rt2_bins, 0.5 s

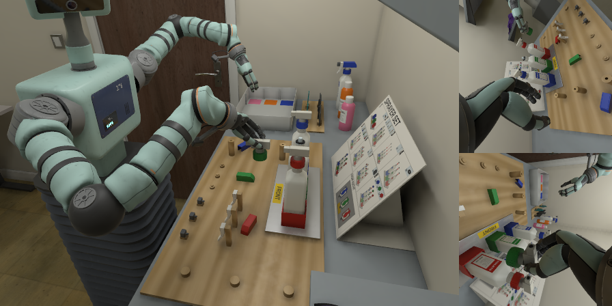R 525 -59 264, 70 -1 -71, 0 100 -1, 11, tips 12 26 105, 20 49 106, 5 50 105. L 428 338 272, 28 20 -94, -58 82 0, 36, tips 12 -15 104, 20 -63 105, 6 -63 105. Base. Camera 635 -724 647, -24 82 -52, 97 24 -5

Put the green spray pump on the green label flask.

0 187 198 147 128 128 128 255 128 128 128 128 128 128 128 128 128 128 129 128 128 128 128 139 128 128 128 128 128 128 128 128 128 128 128 128
